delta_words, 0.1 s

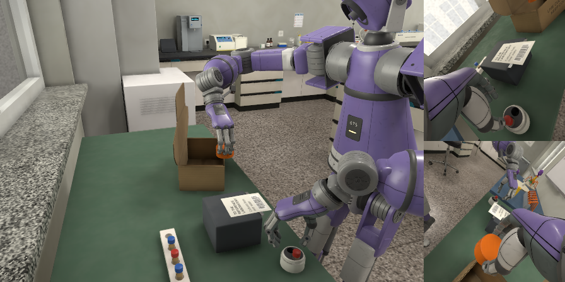R 38 398 891, 0 100 0, 31 0 -95, 50, tips 15 15 124, 21 81 125, 4 79 125, -12 74 122. L 173 473 547, 0 100 0, 95 0 -31, 39, tips 15 -19 124, 21 -74 125, 4 -74 125, -12 -74 122. Base. Camera 1455, 0 39 92, 100 1 0

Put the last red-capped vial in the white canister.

R right 0 close 15t501513499i500493500m500495500r500500500 L left 45 up 25 near 3 ccw 3 open 1t500500500i500500500m500500500r500500500 B500500500
